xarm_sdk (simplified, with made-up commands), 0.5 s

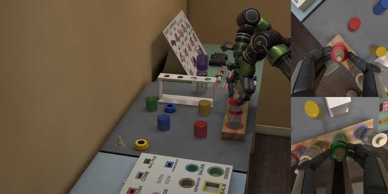R 390 -139 150, 0 -1 -100, -18 -98 1, 36, tips 0 -28 145, 12 26 146, -12 26 146. L 383 53 155, 18 22 -96, 70 -71 -3, 36, tips 0 27 145, 12 -26 147, -12 -27 146. Base. Camera 285 1402 831, 28 -85 -45, -96 -29 -5
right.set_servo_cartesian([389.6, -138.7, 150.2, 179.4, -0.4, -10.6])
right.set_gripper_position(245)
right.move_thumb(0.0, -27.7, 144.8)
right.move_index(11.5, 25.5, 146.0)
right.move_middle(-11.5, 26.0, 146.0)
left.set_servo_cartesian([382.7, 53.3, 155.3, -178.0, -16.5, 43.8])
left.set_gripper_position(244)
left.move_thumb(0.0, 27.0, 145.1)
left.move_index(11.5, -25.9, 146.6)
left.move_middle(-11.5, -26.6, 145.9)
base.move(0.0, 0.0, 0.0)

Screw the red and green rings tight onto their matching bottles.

right.set_servo_cartesian([388.4, -139.6, 146.8, 179.1, -0.3, -60.9])
right.set_gripper_position(143)
right.move_thumb(0.0, -17.9, 142.7)
right.move_index(11.5, 18.7, 144.7)
right.move_middle(-11.5, 15.8, 143.5)
left.set_servo_cartesian([380.4, 54.5, 146.3, -177.9, -16.8, 11.5])
left.set_gripper_position(142)
left.move_thumb(0.0, 16.2, 142.6)
left.move_index(11.5, -17.0, 144.7)
left.move_middle(-11.5, -16.3, 143.3)
base.move(0.0, 0.1, 0.0)
